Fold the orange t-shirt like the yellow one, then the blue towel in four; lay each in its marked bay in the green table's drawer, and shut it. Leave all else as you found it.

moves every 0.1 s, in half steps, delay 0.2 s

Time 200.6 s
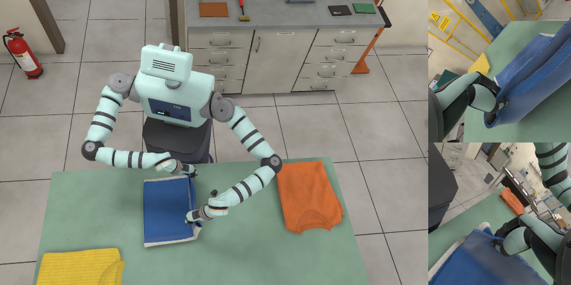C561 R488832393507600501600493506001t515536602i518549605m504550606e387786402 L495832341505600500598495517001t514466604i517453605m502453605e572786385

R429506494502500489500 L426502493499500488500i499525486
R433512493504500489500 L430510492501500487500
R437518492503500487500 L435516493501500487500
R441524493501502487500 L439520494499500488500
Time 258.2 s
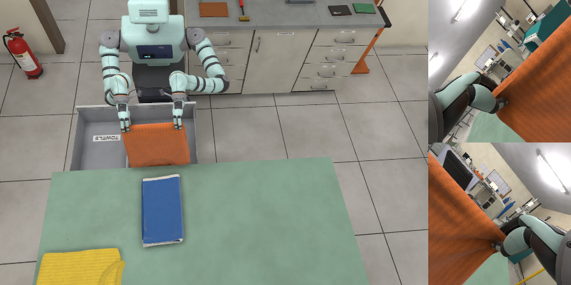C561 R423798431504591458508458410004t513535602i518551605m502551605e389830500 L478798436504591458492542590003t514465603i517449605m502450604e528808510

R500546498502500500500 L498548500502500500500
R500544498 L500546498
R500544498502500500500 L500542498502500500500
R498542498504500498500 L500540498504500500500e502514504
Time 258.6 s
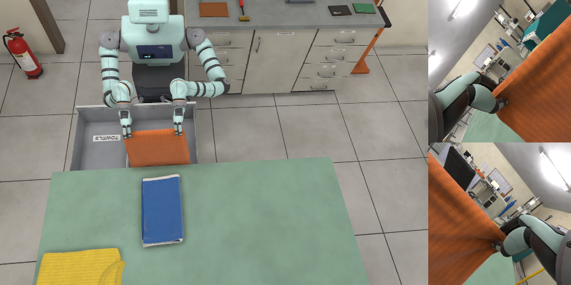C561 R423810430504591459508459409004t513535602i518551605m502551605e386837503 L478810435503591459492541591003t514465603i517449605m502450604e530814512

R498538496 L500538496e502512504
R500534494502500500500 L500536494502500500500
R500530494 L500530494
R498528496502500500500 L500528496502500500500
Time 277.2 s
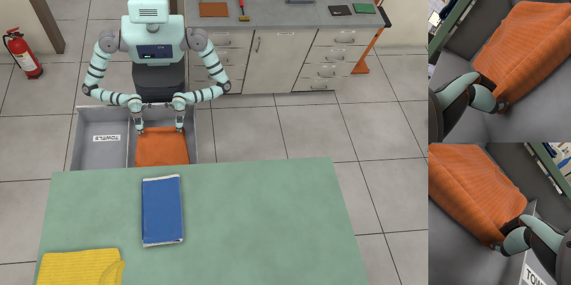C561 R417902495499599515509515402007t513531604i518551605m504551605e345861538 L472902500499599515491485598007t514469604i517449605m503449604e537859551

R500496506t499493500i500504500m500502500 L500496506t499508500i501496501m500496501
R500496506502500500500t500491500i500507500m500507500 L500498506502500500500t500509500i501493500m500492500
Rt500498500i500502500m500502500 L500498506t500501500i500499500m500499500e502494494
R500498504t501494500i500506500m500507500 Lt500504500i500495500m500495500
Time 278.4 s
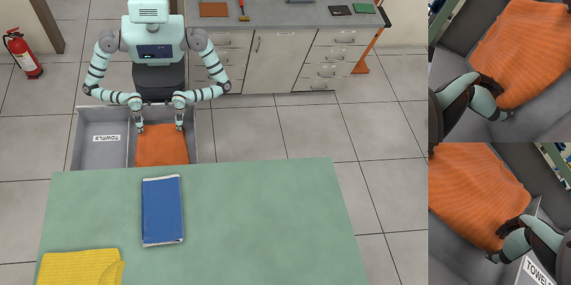C561 R416900501498597525509525404038t512514604i518565605m503564605e345861539 L471900506498597525491475596038t512486605i518436605m503435605e537858550

R498460520510500501500 L498460520510500501500
R499454512504500500500 L499456512504500500500
R500452502498500500500 L500454502498500500500
R500450496494500500500 L500450496494500500500
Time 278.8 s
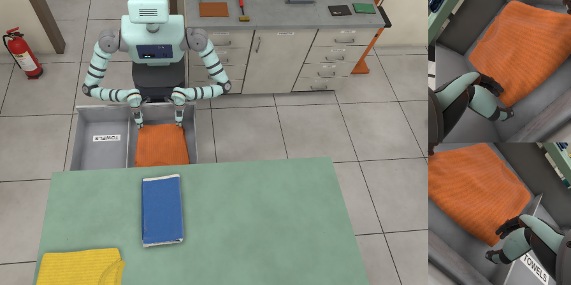C561 R416892504498595530509530405038t513514604i518565605m503564605e345860536 L471892509497595530491470595038t512486605i518436605m503435605e537857549

R501448492490500501500 L501446492490500499500
R501448488488500501500 L501448490488500499500
R501450486486500499500 L499450486486500497500
R502452480484500499500 L502452480486500497500
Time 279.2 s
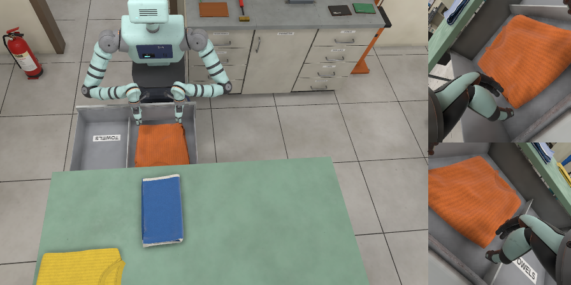C561 R416881502498597524509524403038t513514604i518565605m503564605e346857532 L471881507497597523491476597038t512486605i518436605m503435605e538854544

R502452474484500499500 L502452474484500499500
R505454468484500499500 L503454468484500499500
R505456464484500499500 L503456464484500499500
R503460462484500499500 L503460464484500499500
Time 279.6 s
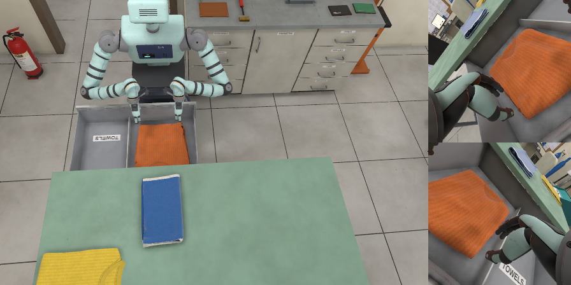C561 R416871496499599512509512401038t513514604i518565605m503564605e347854526 L472871501499599512491488599038t512486605i518436605m503435605e537850538

R503464462484500499500 L503462464484500499500
R505466464484500499500 L503466462484500499500
R505468464486500499500 L503470464486500499500
R503472464488500499500 L503474464486500499500
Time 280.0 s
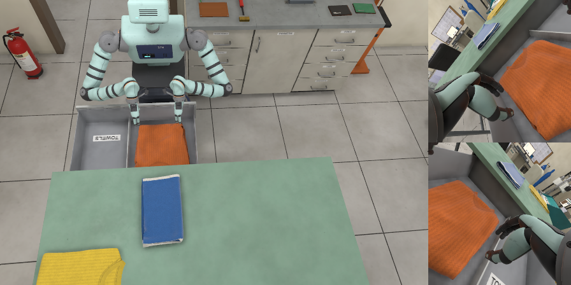C561 R417863486500600500509500400038t513514604i518565605m503564605e348851522 L472863491500600500491500600038t512486605i518436605m503435605e537847535

R503474464488500499500 L505474464486500499500
R503476466488500499500 L505476466488500499500
R503480466488500499500 L503478466490500499500
R503482466488500497500 L501480466490500499500
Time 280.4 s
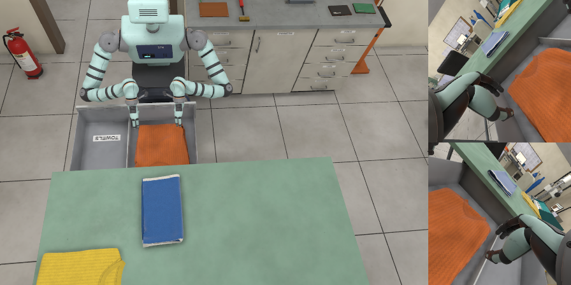C561 R418858478500600491509491401038t513514604i518565605m503564605e349848519 L473858483501600491491509599038t512486605i518436605m503435605e537844532

R503484468490500497500 L503484468490500499500
R502484472490500499500 L502486470490500499500
R502486472492500499500 L502486474490500499500
R504490476492500499500 L502488476492500499500
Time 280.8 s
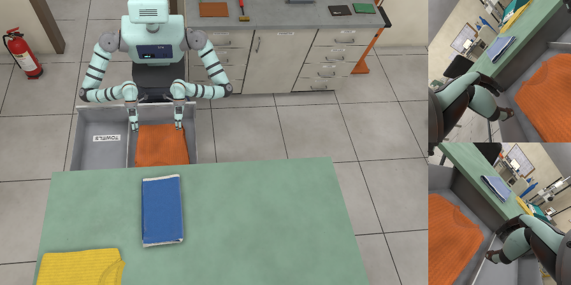C561 R419855470502599484509484402038t513514604i518565605m503564605e349846517 L474855475501599484491516598038t512486605i518436605m503435605e537842530

R502490480492500499500 L502490478494500500500
R501492488 L501494488496500500500
hold
hold
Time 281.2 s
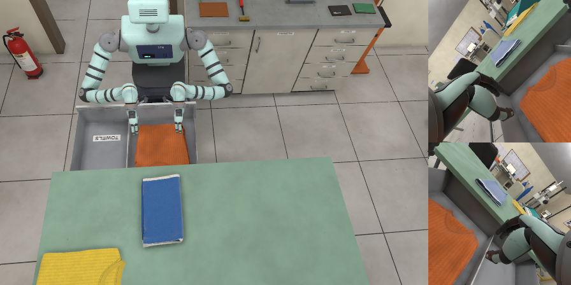C561 R419854465502598479509479403038t513514604i518565605m503564605e350844515 L474854470502598480491521597038t512486605i518436605m503435605e537841529

hold
hold
B501500500
B509497500
B522494500
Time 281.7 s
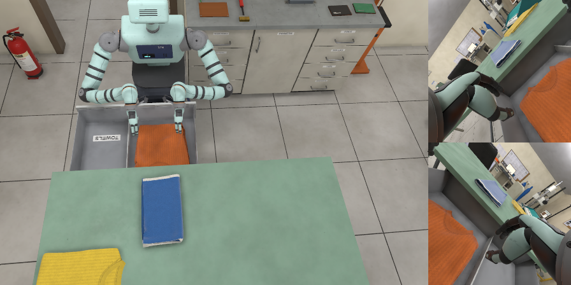C561 R419854465502598479509479403038t513514604i518565605m503564605e350844515 L474854470502598479491521597038t512486605i518436605m503435605e537841529

B532491501
B534491501
B525493500
L501490510 B511497500
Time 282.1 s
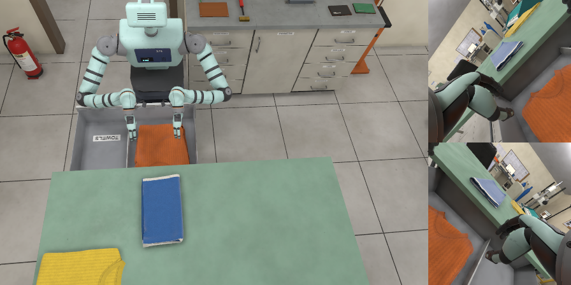C561 R417855451502598480509480403038t513514604i518565605m503564605e347844503 L472855456502598480491520597038t512486605i518436605m503435605e534841516

hold
hold
hold
hold
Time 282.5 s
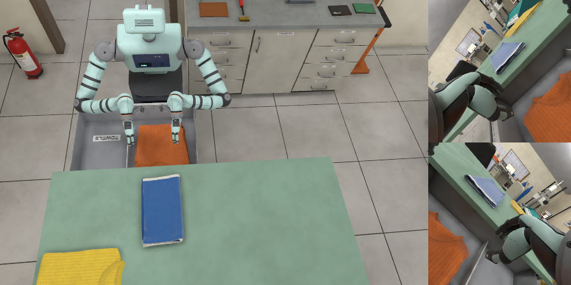C561 R417853451502598479509478403038t513514604i518565605m503564605e347844500 L472853456502598479491522597038t512486605i518436605m503435605e534841514

hold
hold
hold
hold
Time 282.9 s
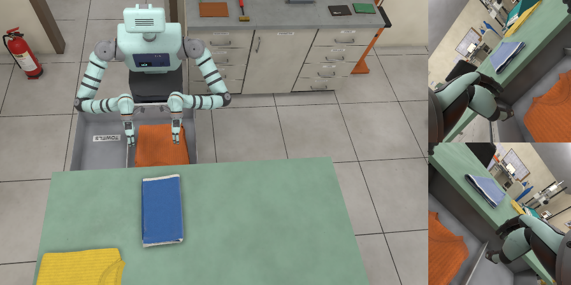C561 R417854449502598479509479403038t513514604i518565605m503564605e347844500 L472854454502598480491521597038t512486605i518436605m503435605e534841514

hold
R511492485498498498500t500499500m500501500 L501494486498502506500t500501500i500499500m500499500
R525488470496496496500t500498500i500501500m500502500 L504488470495506514500t500502500i500498500m500498500
R531486460494494496500 L507484458493508517500
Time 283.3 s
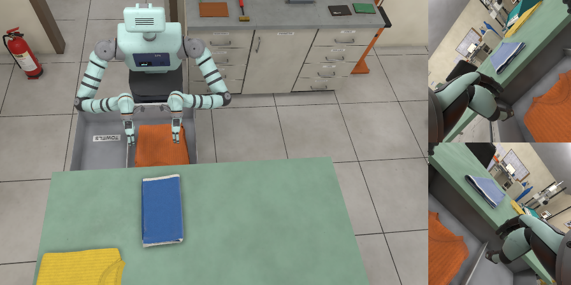C561 R418853448503598479510478403038t512514604i518565605m503564605e348844499 L472853453500598479491521597038t512486605i518435605m503435605e535840514

R536482453494494496500t500498500i500502500m500502500 L508484452490508521500t500502500i500498500m500498500
R537482443495494494500i500502500 L509484445488510525500
R537486437493492493500t500498500i500503500m500502500 L507486438486510525500t500502500i500498500m500498500
R536490433491492493500 L507490434486508523500
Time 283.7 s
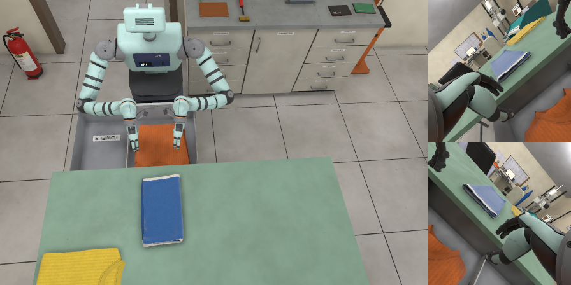C561 R426850437507597476513475404042t512512604i518566605m503567605e353840494 L473851442483595473494526596042t512488605i518433605m503433605e539838515

R532492428491494493500t500498500i500502500m500502500e526474476 L506494430488508519500t500502500i500498500m500498500
R530494428492496495500 L502496428491504511500
R526496430492498497500t500498500i500502500m500502500 L498496428494500503500t500502500i500498500m500498500
R522498434494500498500 L496498433494498501500
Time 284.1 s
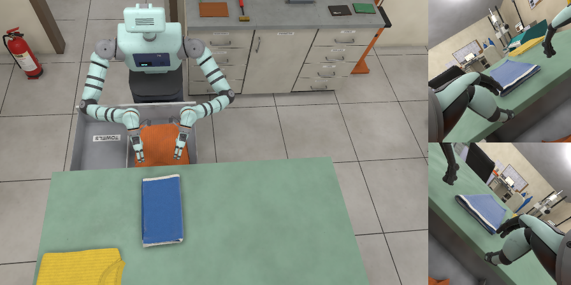C561 R434849420512595471517470406046t512510604i518569605m503569605e360835488 L474849426470590467495533594046t512490605i518431605m503431605e537837513

R519498439494500498500t500498500m500502500 L495500439494498501500t501502500
R514498449494500498500 L496500448
R509498459 L496498457496498500500
R506498478 L496498478e485490485
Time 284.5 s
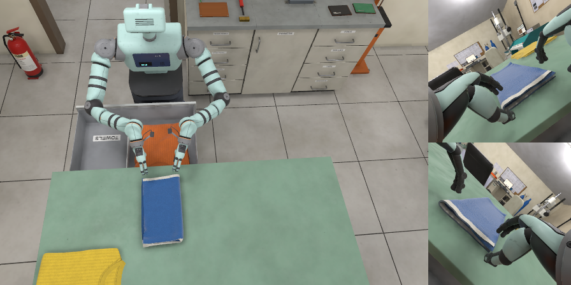C561 R438850406513594468516467407049t512509604i518570605m503570605e369831485 L473850411469588465494535593049t513492605i518430605m503430605e530835507

hold
R500496504498500500500
hold
R498498502t501499500i500501500m500501500 Lt500501500i499499500m500499500
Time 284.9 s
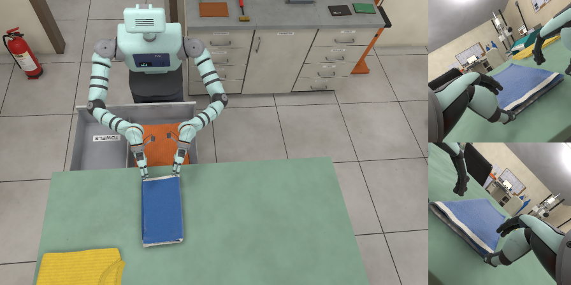C561 R439850403513594468516466408050t512508604i518570605m503571605e371830484 L473850408469588463493536593049t513492605i518430605m503430605e528834505

R500502494 L499500494
R503504488502500500500t500498500i500502500m500502500 L497504486502502500500t500502500i500498500m500498500
R503506486504500500500t500498500 L497506484504502500500i500498500
R503510484504500500500t500498500i500503500m500502500 L497510484504502498500t500502500i500497500m500497500
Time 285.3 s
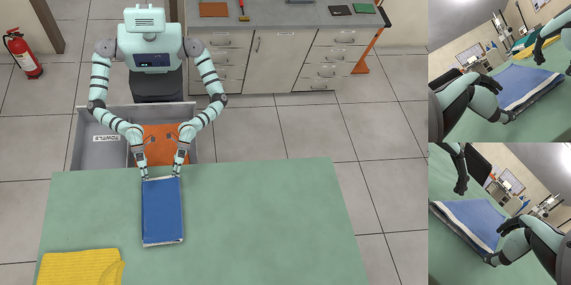C561 R439851402513594468516466407051t513507604i518571605m503572605e372829484 L472851406469588464493536593051t513493605i517429605m503429605e527833504

R503514484506500500500t500498500 L498514482504502498500
R503516486506500500500 L500516482506500500500
R501518488 L499520486504500500500t500501500
R501522490502500500500 L499522490502502498500
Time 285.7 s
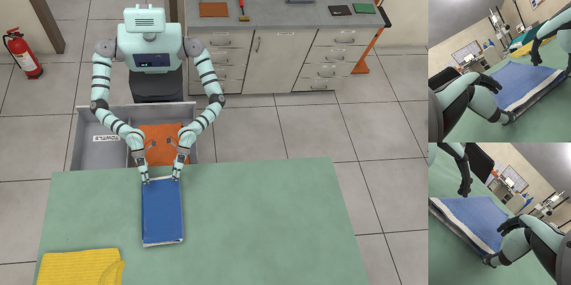C561 R440855398512595472517471406056t513505604i518574605m503573605e376827483 L472855402469590468495532595055t513494605i518426605m503426605e524831501

R500522494 L499522494
R500520498 L498520496
R500518502 L500518500
R500512502 L500512502
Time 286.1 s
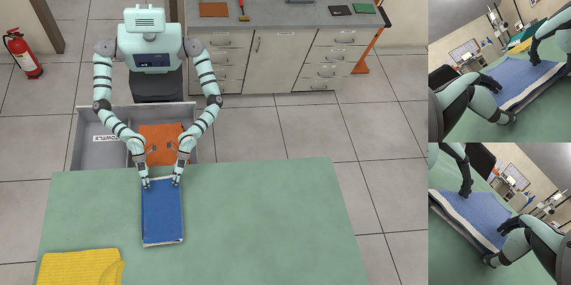C561 R441861395512596474517472406056t513505604i518574605m503573605e379828483 L472861400469590470496531595056t513495605i518426605m503426605e521832500

R500510502 L500510502
hold
Lt499503500
R498508498t501497500 Lt499504500
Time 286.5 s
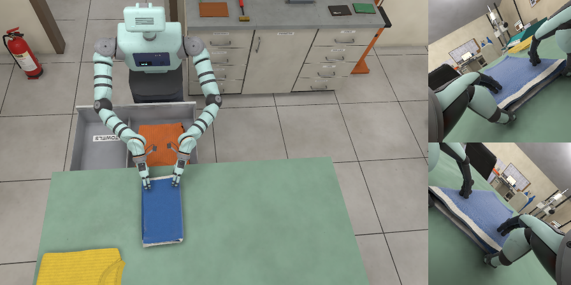C561 R441861396512596474517472406054t512507604i518574605m503574605e380828483 L472861400469590470496531595054t514492605i518426605m503426605e520832500

Rt501500500i500497500m500497500 Lt499501500i500502500m500503500
R498508498496500500500t501504500m500499500 L498508498496498500500t499494500i500504500m500502500
R500508498494500500500t501511500i499493500m500496500 L498508496494498500500t500485499i500510500m500505500
R500508496492500499500t502524497i499486499m500493499 L498508496494498501500t501471494i500518498m501510498
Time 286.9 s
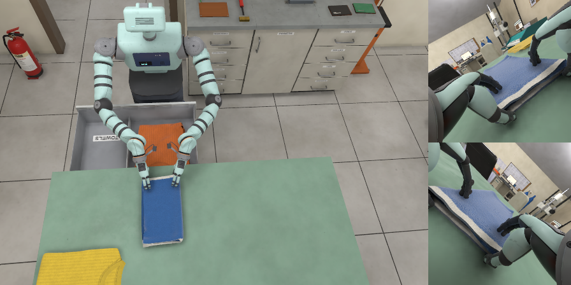C561 R441861396513596473517471406053t512507604i518572605m503573605e380828483 L472861400469590469495531595053t514493604i517428605m503427605e520832500

R499508494492502499500t503534491i499479496m500487498 L498506496492498501500t502462488i500525495m501515497
R498504496492502499500t503534488i500477494m501485497 L498500498492498501500t502472490i500520495m500516497
R500496502492500497500t501518493i500484496m500488498e496498502 L500496502492498499500t501487495i499512497
R498496504492500497500t499504500i500491499m500492500 L500496504492496499500t499498500i499506498m500506499
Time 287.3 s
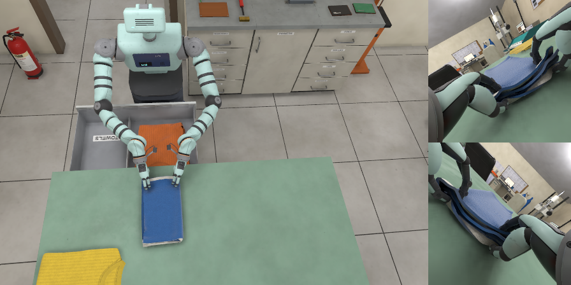C561 R441863394513594469516467407014t515535599i517558604m503563603e380830484 L472863398469588465494535593010t515463599i518444604m504437604e520834501

R498498502492500499500t499498502i500493499m500495500 L498498502494496501500t498510504i500499501m500501501
R498502500494500500500t498494503i500495499m500497500 L498500500494498500500t498519505i500494501m500498501
R498502500494502500500t498490503i500499500m500498500 L500502498494498500500t498516504i501496501m500500501
R500500500494502500500t498487503i500502501m500500501 L500502500494498501500t498514502i500496501m500500501
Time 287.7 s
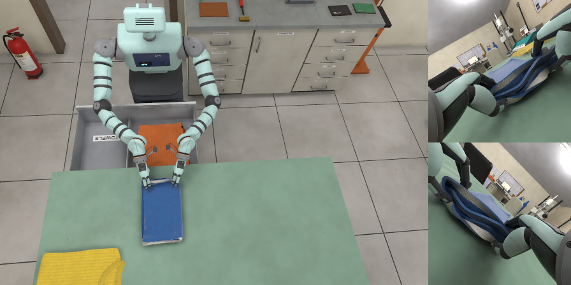C561 R441862394514592463516462409014t515532601i518557604m503560604e378830484 L472862398470586459492540591017t514471602i517443605m504440604e519836502

R500500500494500498500t498492502i500500501m500499501 L498502502494498501500t498506502i500502501m500501501
R500502500494500498500t499499501i500501501m500501501 L498504500494498500500t499500501i500501500m500499500
R498504498494500500500t500509499i500495499m500498500 L498504498494498500500t500490498i500508498m500503499
R500504498494500500500t502521493i500487496m500494498 L500506498494498500500t502477492i500515495m500508498
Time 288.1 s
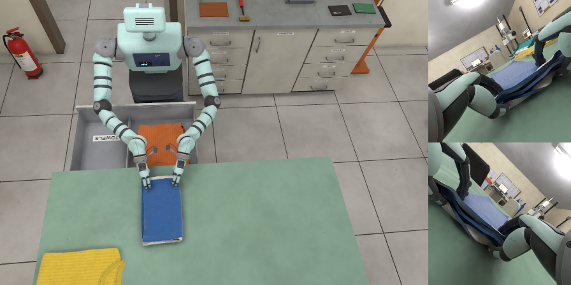C561 R441862394515590459515457411022t513524604i518558605m503559605e378831485 L472862398470584455491545589022t514475604i518441606m504440605e518838503

R500504498494502498500t503531486i499479492m500489496 L500504496494498500500t503469484i499522491m500512496
R498502500492502497500t504531483i499477490m500488495 L500502498494498501500t503472485i499520492m500512496
R498500500494500500500 L500502502494498501500t503475485i499520491m500512496
R498500500496500500500m501488496 L500500502496498500500t503476486
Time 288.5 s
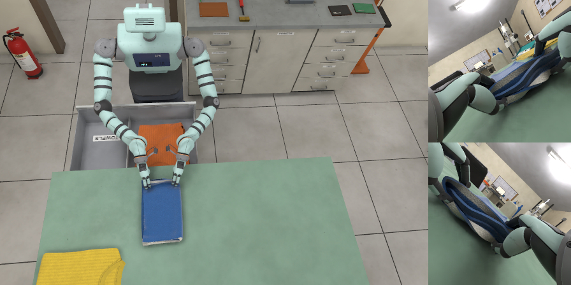C561 R442863393516588454514452413009t514535602i517555605m503557604e378833486 L472863397471582451489549587006t514464601i517447604m504444604e517840504

Rt503525486 Lt503477487i500520492
Rt503523488i500479492 Lt503480489i501518493m500510496
Rt503525486i500477491 Lt503477487i500520492m501511496
Rt504527484i501475490m500487495 Lt502475485i498522491m501513495
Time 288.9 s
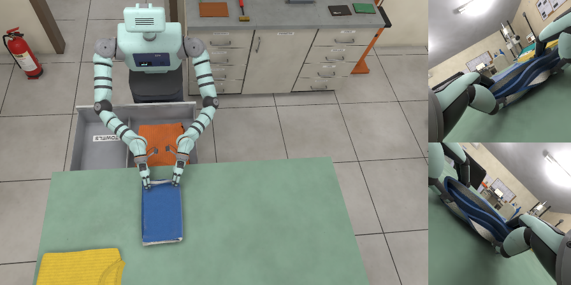C561 R442863393516587453514451414008t514535602i516555605m504556604e378834486 L472863397471581449489550586005t515463601i519447604m503444605e517841505

Ri501475489
Rt504528483i500475489 Lt503474484i500523490m500513495
Rm501487495 Lt504473484m500513495
Rt504528483i501474489 Li502523489
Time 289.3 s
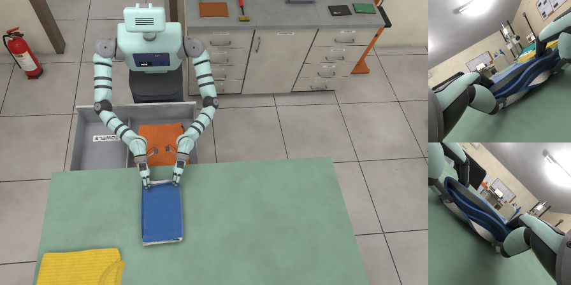C561 R442863393516587453514450414008t513535602i516555605m503556605e378834486 L472863397471581449489550586005t513463601i515447604m504445605e517841505

Rm501486495 Lt504473483
Lt504472483i500524489
Rt503529482i499474488
hold
Lm500514495
hold
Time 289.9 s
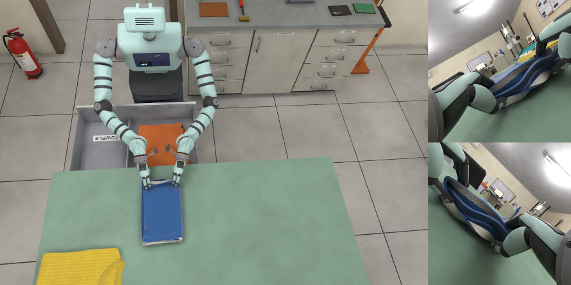C561 R442863393516587452514450414007t515535602i517555605m504556605e378834486 L472863397471581449489550586004t514463602i517447605m504445605e517841505

Lm500514494
Lt504472482
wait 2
R498494502 L500494500
R498484502 L500484500
R498474500m500486494 L500476502
R500468502 L500468502
R500464504 L500464504
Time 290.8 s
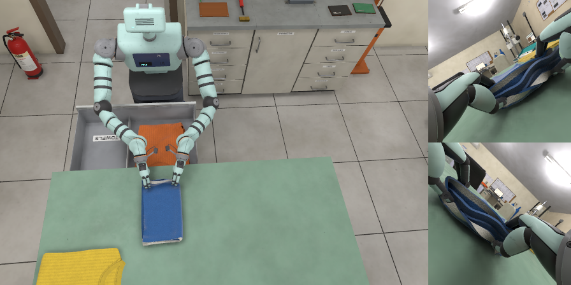C561 R442860392516587453514451414007t514535602i517555605m504555605e377833485 L472860396471581449489550586004t514463602i517447605m504446605e517841504

R498462504 L500462504i500525488
R498462504 L500462504e507480491
R500466502 L500466502
R500472502 L500472502
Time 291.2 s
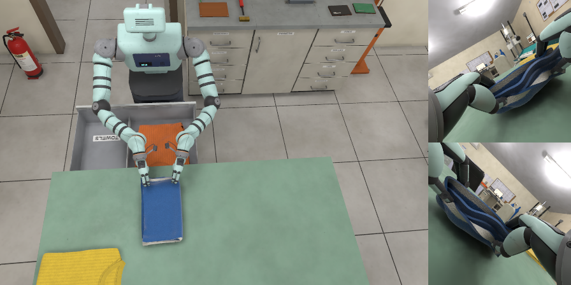C561 R442853392516587453514451414007t514535602i517555605m503554605e376830484 L472852397471581449489550586004t514463602i517447605m504446605e519837503

R500476504 L500476504
R498486504 L500486504
hold
hold
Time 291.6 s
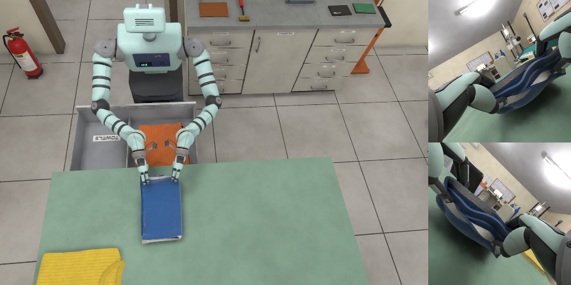C561 R442848392516587453514451414007t514535602i517555605m503554605e376829483 L472848397471581449489550586004t514463602i517447605m504446605e520836502

hold
hold
R500496504
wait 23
R498486502 L500486502
R498474502500500500500e501482492 L500476502
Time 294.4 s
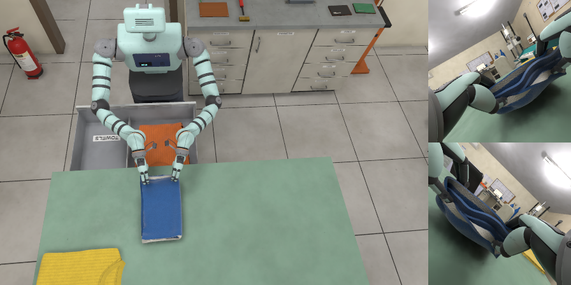C561 R442848392516587453514451414007t514535602i517555605m503554605e376829483 L472848396471581449489550586004t514463602i517447605m504446605e520836502

R498468502 L500468502
R498466502 L500464502
R498464502 L500462500502500500500m500513494
R498460502502500500500 L500462500
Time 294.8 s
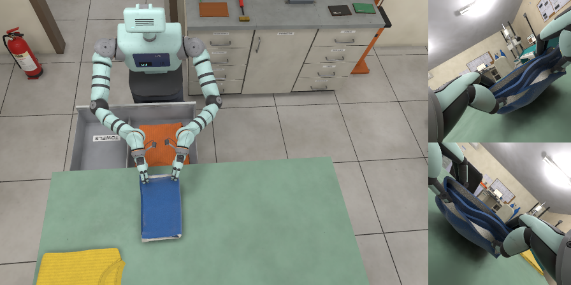C561 R441844392516587453514451414007t514535602i517555605m503554605e375826482 L472844396471581449489550586004t514463602i517447605m504446605e521833501

R498458502 L502458502
R498456504 L502456502
R498452504 L502452502
R496450502 L502450502
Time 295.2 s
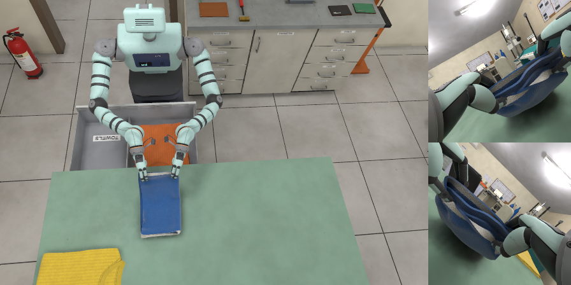C561 R441836392516587454514452413007t514535602i517555605m503554605e376822481 L472835396471582450489549586004t514463602i517447605m503447605e521829499

R496448502 L502450502502500500500e503466488
R496446502502500500500 L502446502
R496446504 L502444504
R496446504e505466492 L502446504
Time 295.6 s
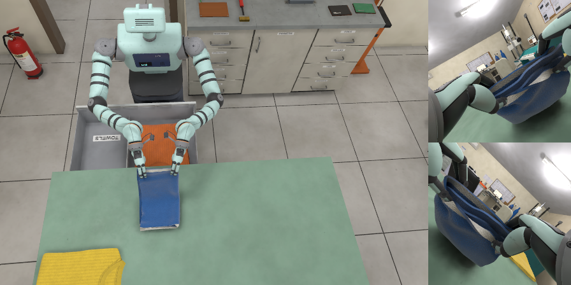C561 R441825392516588455514452413007t514535602i517555605m503554605e376816479 L473825396471582451489548587004t514463602i517447605m503447605e522822497

R496444504 L502444502500502498500
R494444503 L502442502
R494444503 L504444504502500500500
R496444504502502502500 L504446504
